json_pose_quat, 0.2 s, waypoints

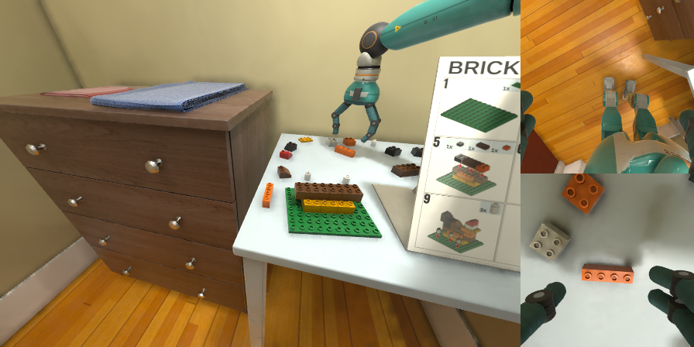R 337 -649 71, -1 1 -100, -100 -1 1, 74, tips 0 -46 145, 12 45 147, -12 45 146. L 348 131 389, 0 0 -100, 0 -100 0, 126, tips 0 75 145, 12 -74 147, -12 -74 147. Base. Head -46 32. Camera 170 -65 256, 59 -61 -53, -72 -70 0
{"right": {"position": [0.337, -0.649, 0.071], "rotation": [0.001, -0.709, 0.705, 0.006], "gripper": 0.074, "thumb": [0.000, -0.046, 0.145], "index": [0.012, 0.045, 0.147], "middle": [-0.012, 0.045, 0.146]}, "left": {"position": [0.348, 0.131, 0.389], "rotation": [0.001, -1.000, 0.000, 0.000], "gripper": 0.126, "thumb": [0.000, 0.075, 0.145], "index": [0.012, -0.074, 0.147], "middle": [-0.012, -0.074, 0.147]}, "base": [0.000, 0.000, 0.000], "head": [-0.799, 0.561]}

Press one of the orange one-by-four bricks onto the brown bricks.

{"right": {"position": [0.339, -0.651, 0.052], "rotation": [-0.001, -0.712, 0.702, 0.004], "gripper": 0.075, "thumb": [0.000, -0.047, 0.145], "index": [0.012, 0.046, 0.147], "middle": [-0.012, 0.046, 0.146]}, "left": {"position": [0.348, 0.132, 0.389], "rotation": [0.000, -1.000, 0.000, 0.000]}, "head": [-0.797, 0.561]}
